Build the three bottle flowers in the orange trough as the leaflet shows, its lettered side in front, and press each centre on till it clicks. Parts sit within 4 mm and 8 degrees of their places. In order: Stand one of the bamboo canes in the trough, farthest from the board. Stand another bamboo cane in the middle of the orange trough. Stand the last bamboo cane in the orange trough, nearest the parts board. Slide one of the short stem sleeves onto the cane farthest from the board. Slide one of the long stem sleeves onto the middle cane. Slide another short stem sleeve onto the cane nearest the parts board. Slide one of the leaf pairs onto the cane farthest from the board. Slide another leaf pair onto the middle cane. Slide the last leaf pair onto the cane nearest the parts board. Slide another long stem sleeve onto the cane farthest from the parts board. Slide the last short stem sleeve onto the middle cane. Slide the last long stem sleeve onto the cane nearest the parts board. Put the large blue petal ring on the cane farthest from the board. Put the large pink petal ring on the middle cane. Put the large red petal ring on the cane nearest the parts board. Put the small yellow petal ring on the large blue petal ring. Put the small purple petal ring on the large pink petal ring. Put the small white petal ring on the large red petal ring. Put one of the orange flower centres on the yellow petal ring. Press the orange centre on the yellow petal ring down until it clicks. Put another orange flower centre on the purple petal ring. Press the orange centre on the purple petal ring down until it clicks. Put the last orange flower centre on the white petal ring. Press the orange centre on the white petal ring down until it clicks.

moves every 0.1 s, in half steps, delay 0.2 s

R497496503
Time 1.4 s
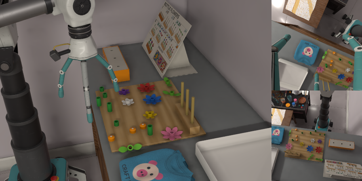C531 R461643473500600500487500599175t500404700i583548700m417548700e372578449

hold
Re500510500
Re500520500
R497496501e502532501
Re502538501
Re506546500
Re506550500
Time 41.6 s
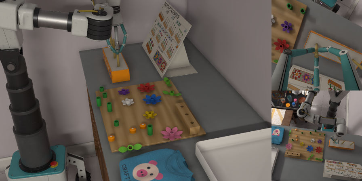C531 R469692661500600500487500599012t500487698i510506698m489506698e460622569

Rt500490501i511506501
hold
Rt500498500
Rm499501501
R497496501
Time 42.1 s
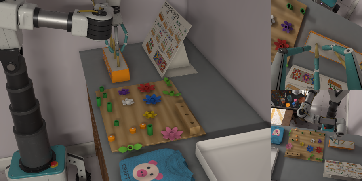C531 R469692661500600500487500599041t500473699i523514699m477513699e460622569

R497494501
R497484501
R497470501
R496448499
R491426490500502500500
R479428470500508500500
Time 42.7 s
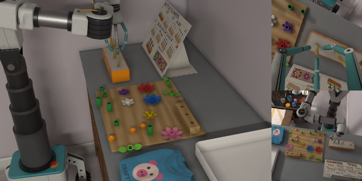C531 R469688661500600500488500599041t500473699i523514699m476514700e460620569

R464452443500514500500
R453494422499520502500
R448538409497524501500
R448572409497524501500
R451594417498522499500
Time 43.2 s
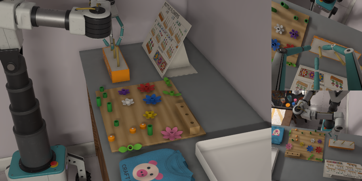C531 R462681649500600501498499600041t500473699i523514699m476514700e459618558

R454606424500520500500e467558419
R458614432500518500500
R462614438499516502500
R465610446499514502500
R472594457500512500500
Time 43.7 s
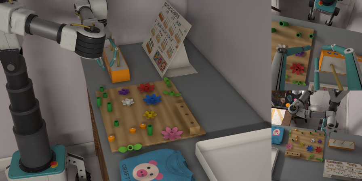C531 R453703633500600500512500599041t500473699i523514699m476514700e452630541

R478574468
R486548482501506498500
R493524491
hold
hold
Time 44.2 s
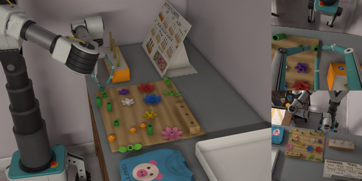C531 R449718626500600500518500598041t500473699i523514699m476514700e447638535

hold
R497516501t500503500i498499500m503498500
R497532501t500508500i493496500m508495500
R497534501t500512500i490494500m511493500
R497522501t500502500i499499500m502499499
Rt500505498i494496498m507496497
